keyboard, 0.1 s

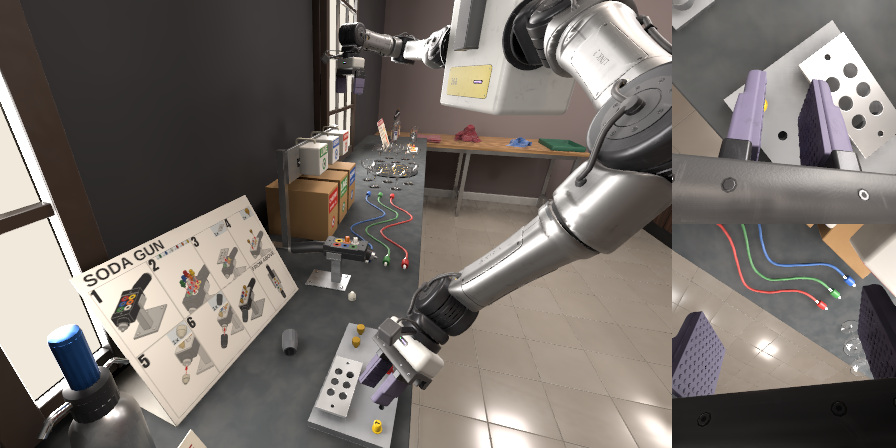R 49 39 1239, -4 100 -4, -57 1 82, 94. L 71 447 340, -63 71 -32, -45 0 89, 26. Base. Camera 549, 0 42 91, 100 -1 0

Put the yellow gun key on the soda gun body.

L> f8 s3
